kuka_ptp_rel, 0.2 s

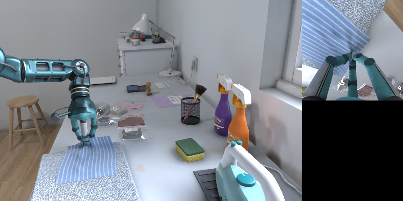R joints 15 -3 83 -35 -97 -65, 298 -122 44, 1 2 -100, 63 77 2, 0, tips 0 -10 153, 5 3 154, -5 3 155. Torso joints 804. Camera -171 -767 453, 75 57 -34, 59 -81 -4

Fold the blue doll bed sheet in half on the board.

PTP_REL {A1 6.22, A2 -2.46, A3 4.95, A4 3.95, A5 3.56, A6 -6.02}
GRIP(52.2)
